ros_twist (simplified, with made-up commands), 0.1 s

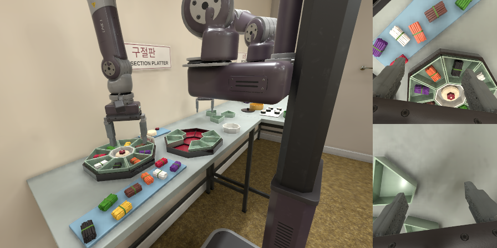R 454 -384 78, 0 1 -100, 82 57 1, 91. L 301 293 150, 0 0 -100, 72 70 0, 91. Base. Camera -167 553 372, 61 -72 -33, -77 -63 -4

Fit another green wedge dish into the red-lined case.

right_twist: {linear: {x: 0.058, y: -0.261, z: -0.027}, angular: {x: -0.02, y: -0.04, z: -0.20}}
right_gripper: {position: 0.091}
left_twist: {linear: {x: 0.000, y: -0.003, z: 0.001}, angular: {x: 0.00, y: 0.00, z: 0.00}}
left_gripper: {position: 0.091}
cmd_vel: {linear: {x: 0.000, y: 0.000}, angular: {z: 0.00}}
